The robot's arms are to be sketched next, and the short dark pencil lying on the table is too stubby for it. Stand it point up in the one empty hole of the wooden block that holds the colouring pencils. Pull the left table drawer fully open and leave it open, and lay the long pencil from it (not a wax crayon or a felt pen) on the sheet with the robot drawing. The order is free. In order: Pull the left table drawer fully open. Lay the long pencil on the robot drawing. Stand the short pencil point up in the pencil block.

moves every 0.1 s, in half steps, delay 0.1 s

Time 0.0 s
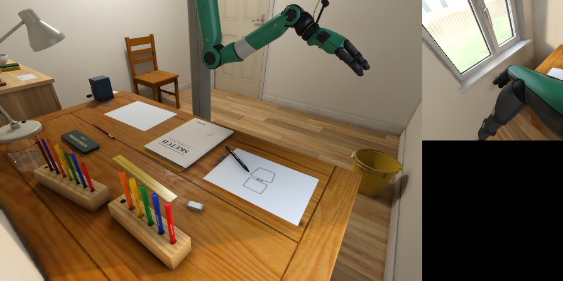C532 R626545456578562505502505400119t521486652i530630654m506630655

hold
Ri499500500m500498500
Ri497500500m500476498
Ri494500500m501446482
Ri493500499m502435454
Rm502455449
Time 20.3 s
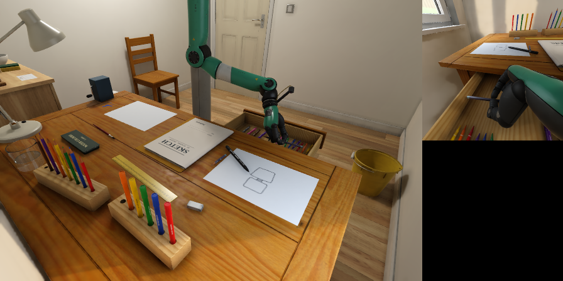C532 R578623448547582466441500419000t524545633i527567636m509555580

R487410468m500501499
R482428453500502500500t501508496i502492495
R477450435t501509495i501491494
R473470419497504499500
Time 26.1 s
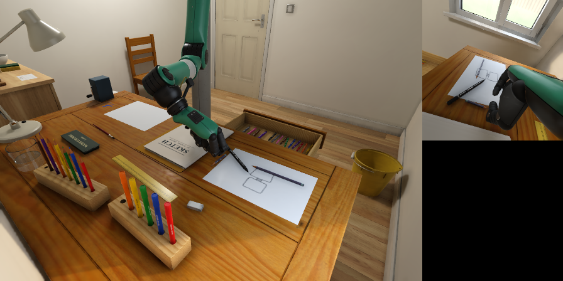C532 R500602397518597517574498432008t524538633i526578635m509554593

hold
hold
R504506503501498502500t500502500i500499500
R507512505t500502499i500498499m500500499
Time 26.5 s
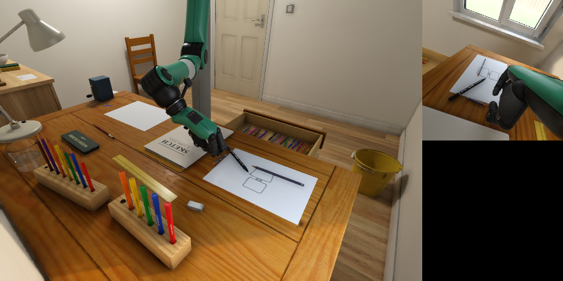C532 R499602397517597518575499434008t524538633i526578635m509554593

R510520510500498500500t500501500i500499500m499500500
R512528514t500501499i500498499m500500499
R514534513500496500500t500500501i500500501m500500501
R513534511
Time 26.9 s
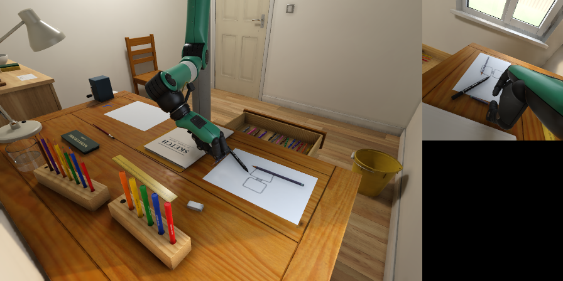C532 R502609400516597519577500436005t524540633i526576635m508554592

R509532509
R505530504
R503526501
R501518502
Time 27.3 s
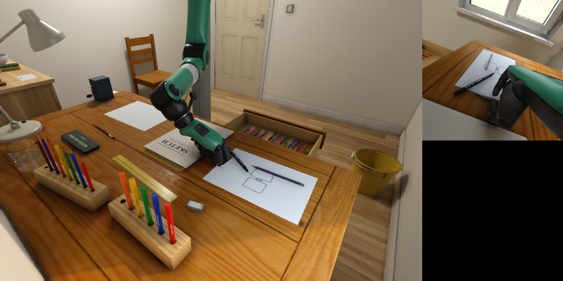C532 R503615401516597519577500436006t524540634i526577636m508554593

R500512500
R500508500
R500504500
hold
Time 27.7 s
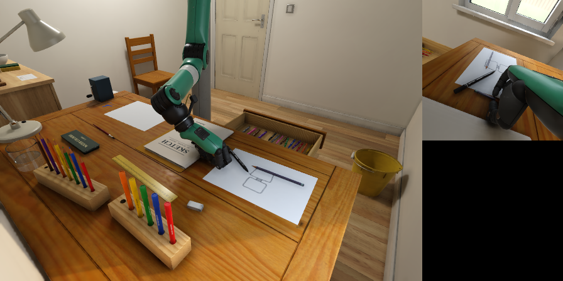C532 R503617401516597519577500436005t524540634i526577636m508554593

hold
Rt500505500i501495500
hold
Ri500494500
Rt500503500i500494500
Rt500503500i501494500
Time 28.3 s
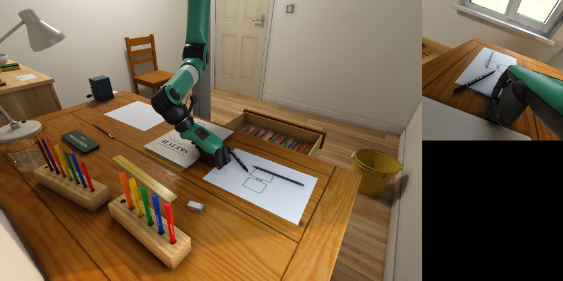C532 R503618401516597519577500436000t524544633i527571636m508554593

Rt500503500i501495500
R500502500t500499499i500499499
Rt500503498i500497498m500500498
Ri500497497m500500496
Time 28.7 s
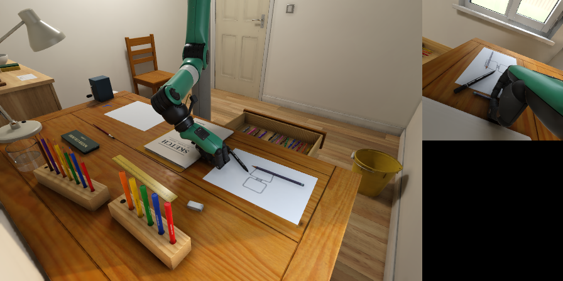C532 R503618401516597519577500436000t524546633i528567636m508554593

Rt501505499i501495498
Rt501505498m500500496
Ri501495497m500500496
R500502500t501507497i501494496m500500496
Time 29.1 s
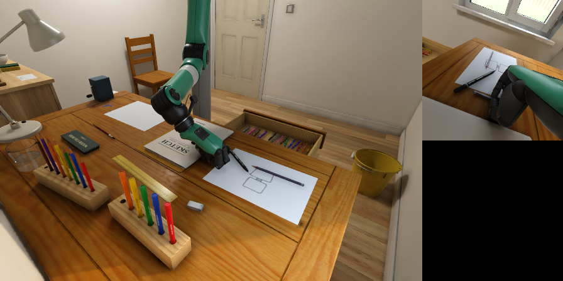C532 R503618401516597519577500436000t524546633i528566636m509554589

Ri501493496m500500496
Rt501508497m500500496
Ri502492496m500500497
Rt501509496m500501498
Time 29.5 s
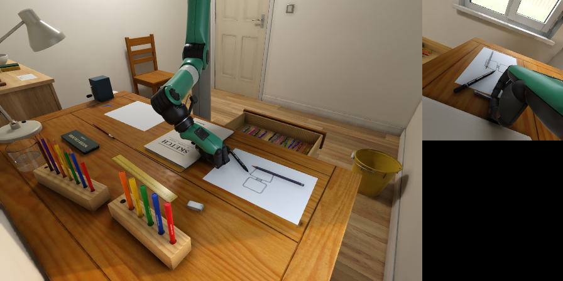C532 R503618401516597519577500436000t524546633i528566636m509555583

Ri502491495
Rt501510495m500501499
Ri501490494m500500499
hold
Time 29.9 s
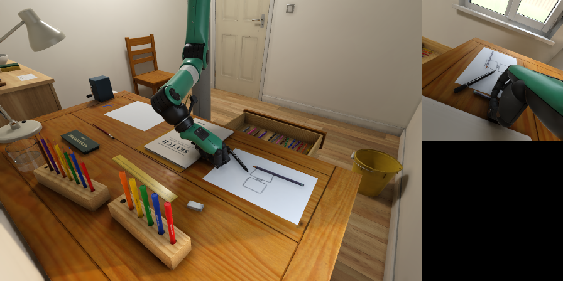C532 R503618401516597519577500436000t525547633i529566636m509556581

R500496500
R500492500t501511495m500500498
R496482502t501508497i501492496
R488470507500504500500t501505498i501495497
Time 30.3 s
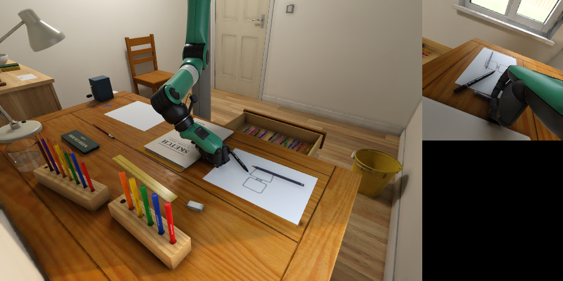C532 R503616401516597519577500436000t524547633i528566636m509555579

R472466515500514500500
R454472525500526500500t501505497
R441480529500536500500t501506497i501493496
R435490535500544500500t501508496i501492495
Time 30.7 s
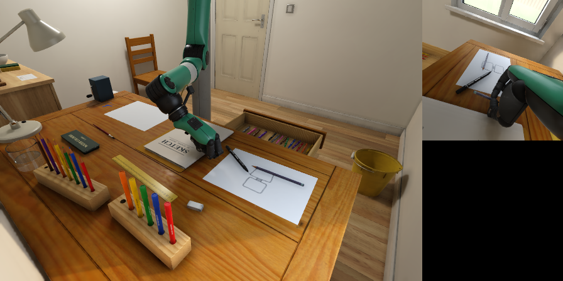C532 R497610404517597516570499428000t524547633i528566636m509555579

R431498537500550500500t502509496i502491495
R429500538501552502500t502510495i502490494
R429502538501552502500t502511494i502489493
R429502538501552502500
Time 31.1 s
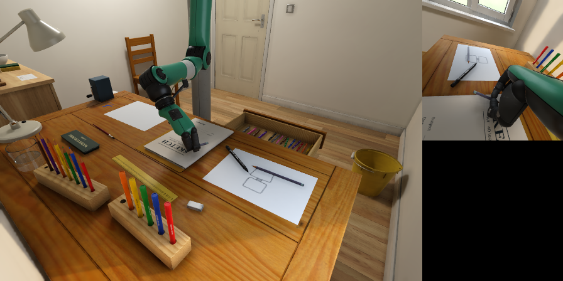C532 R482609412523597509539499408000t524547633i528566636m509555579

R429502538501552502500
R429500538501552502500
R431500537501552502500
R431502537502552504500
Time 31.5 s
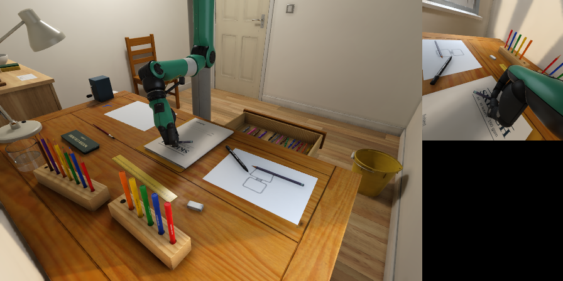C532 R464609421525597499495500400000t524547633i528566636m509555579

R430502539502550504500
R431502537499550503500
R435506535499548503500
R440514532502540504500
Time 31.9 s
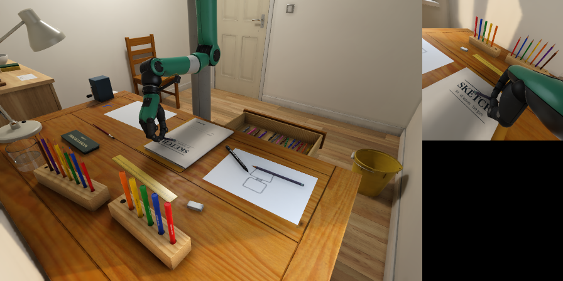C532 R449609429522597490458500409000t524547633i528566636m509555579

R451520526502528504500
R466524518501518502500
R481520510
R493512504t502509495i502491494
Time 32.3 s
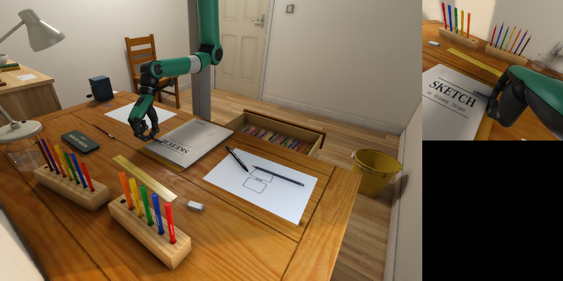C532 R440613433520597486442500419000t524547633i528566636m509555579

R498506501501502502500t501506497i501494496
Rt501505498i501495497
hold
hold
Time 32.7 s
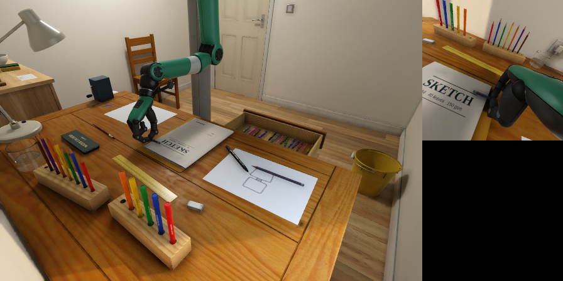C532 R439615434519597486440500420000t524547633i528566636m509555579

R504502498
R504502495
hold
R502500499t501506497i501493496
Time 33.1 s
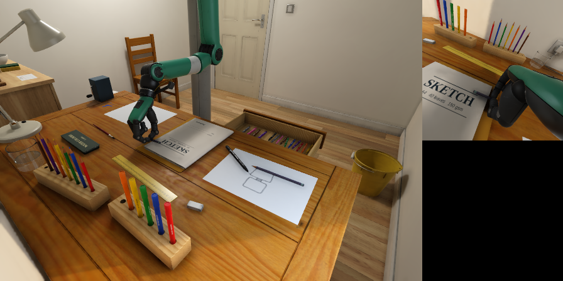C532 R440615433519597486440500420000t524547633i528566636m509555579

Rt501508497
Rt502509496i502491495
Rt501505497i501495497
Rt500502499i500498499
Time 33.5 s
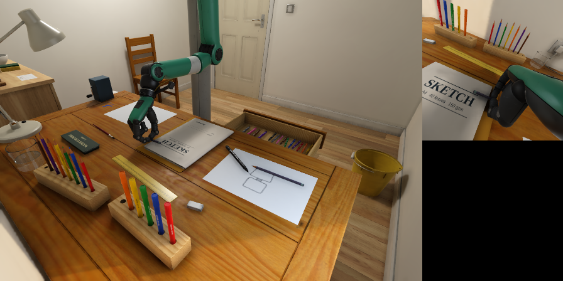C532 R440615434519597486440500420000t524547633i528566636m509555579

Rt500499500i500501500
Rt500498500
Rt500498500i500502500
Rt500497500i499503500
